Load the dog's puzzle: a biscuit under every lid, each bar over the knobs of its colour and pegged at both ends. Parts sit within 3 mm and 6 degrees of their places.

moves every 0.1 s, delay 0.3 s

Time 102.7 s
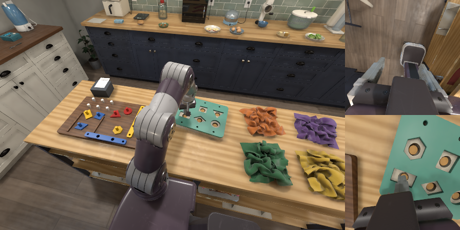C552 R520674392495597524598500519000e504568334 L397646190500600500520500598094e443538189 E422551

R500503500510495502500e506507492
R499504500507496502500
R499505500504498502500
R499502500
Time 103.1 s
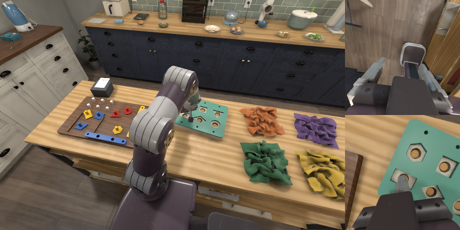C552 R520675392489591540596499527000e507569329 L397646191500600500520500598094e443538189 E422551

R499500499501500500500
hold
hold
hold
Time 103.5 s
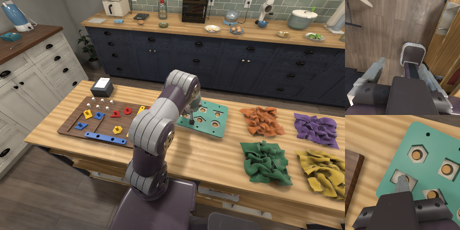C552 R520677392487589543596500528000e507571328 L397646191500600500520500598094e443538189 E422551

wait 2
R500499499
R501501499
R501503499500500501500
R501504499
R500505499
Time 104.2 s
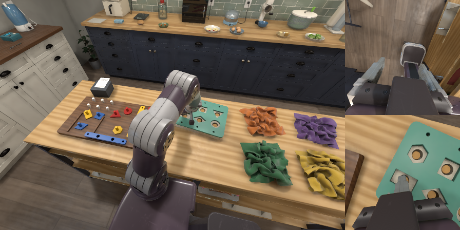C552 R520677392488589543596500528000e507571328 L397646191500600500520500598094e443538189 E422551

R500505499
R499505499
R500504499
R500504499
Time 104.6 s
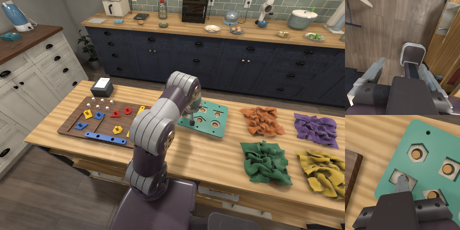C552 R520679392487589543596501528000e508573329 L397646191500600500520500598094e443538189 E422551

R500504499
R499505499
R499505499
R499503500
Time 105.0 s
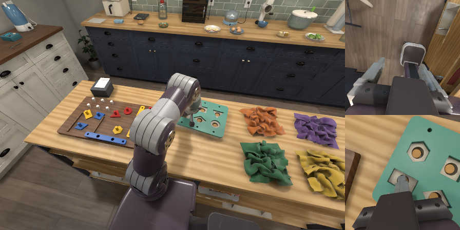C552 R520681392487589543596501528000e509575329 L397646191500600500520500598094e443538189 E422551

R500499499
hold
hold
R499499500
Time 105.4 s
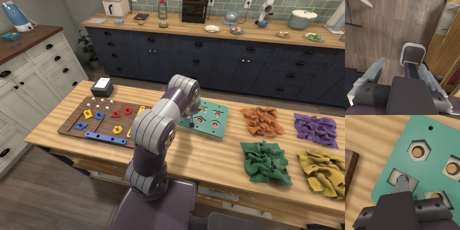C552 R520682392487589544596500528000e509576330 L397646191500600500520500598094e443538189 E422551

hold
hold
hold
R500500499500499499500
hold
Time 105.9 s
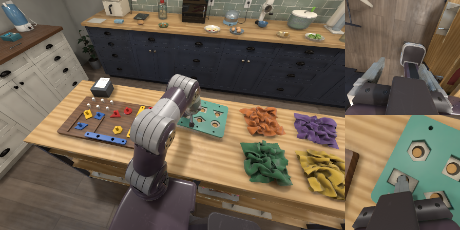C552 R520682392487589543596501528000e509576330 L397646191500600500520500598094e443538189 E422551

R499500500
hold
R498500501
R498499501
R498494501
R499488500
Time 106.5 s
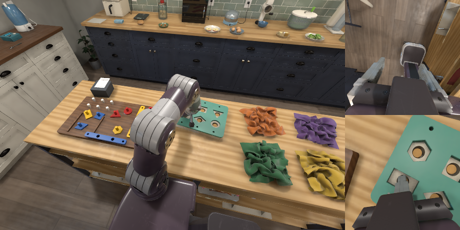C552 R520682392487589543596500529000e508576330 L397646191500600500520500598094e443538189 E422551

R500484499
R500485498
R499490499
hold
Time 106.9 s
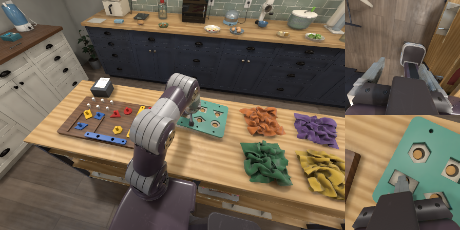C552 R520679392487589543596500529000e508573329 L397646191500600500520500598094e443538189 E422551

R500499500
hold
hold
hold
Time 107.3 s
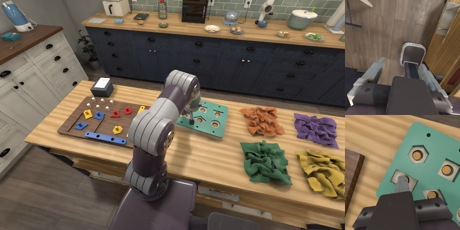C552 R519676392487589543596500529000e507571329 L397646191500600500520500598094e443538189 E422551

R498493500500500500536
R496486501
R486478504499501500500
R475474507498502499500
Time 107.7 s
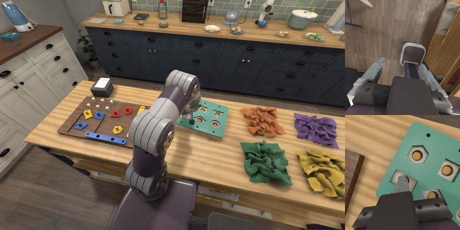C552 R519676392487589543596500529000e507571328 L397646191500600500520500598094e443538189 E422551

R462475511496502499500
R452481513495502499500
R447488513495502499500
R445492512495503499500
